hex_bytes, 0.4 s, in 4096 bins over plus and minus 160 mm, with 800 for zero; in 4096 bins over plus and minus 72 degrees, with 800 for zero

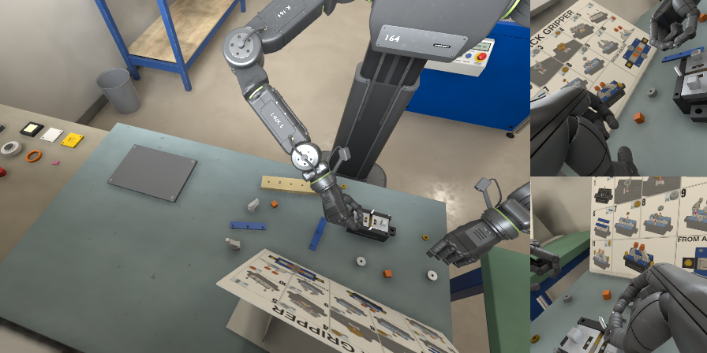R 224 604 267, 82 55 -17, -20 -1 -98, 0, tips 15 32 91, 16 45 92, 6 37 54, -9 35 49, -19 35 44. L 368 597 188, -21 98 -6, 87 22 44, 13, tips 14 -21 91, 14 -58 91, 5 -37 63, -8 -34 55, -18 -33 50. Base. Camera 677, -1 84 54, 100 1 0

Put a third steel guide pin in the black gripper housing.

7737F684D8769987DEFFF7FA7F28017F980F807800800800800800800800800800800800800800800800D60800800800800800800800800800800800800800800800800800800
